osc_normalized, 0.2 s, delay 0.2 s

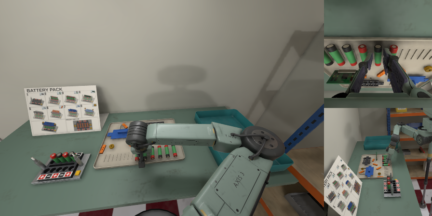R 580 39 39, 31 0 -95, 1 100 0, 28. Base. Camera 243 -11 561, 81 -10 -58, -12 -99 0

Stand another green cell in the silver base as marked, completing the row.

[0.001, 0.000, -0.005, 0.000, 0.000, 0.000, 0.54, 0.000, 0.000, 0.000]
